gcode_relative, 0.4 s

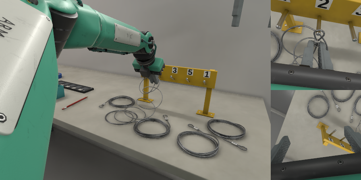R 656 -223 364, 0 0 -100, 0 100 0, 110. L 857 14 139, 50 -40 -77, -63 -78 0, 10. Camera 171 196 333, 94 -14 -32, -14 -99 2

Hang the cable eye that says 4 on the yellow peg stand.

T2 G91 G1 X7.5 Y-5.7 Z-3.6 A0.0 B0.0 C0.0 S0.3
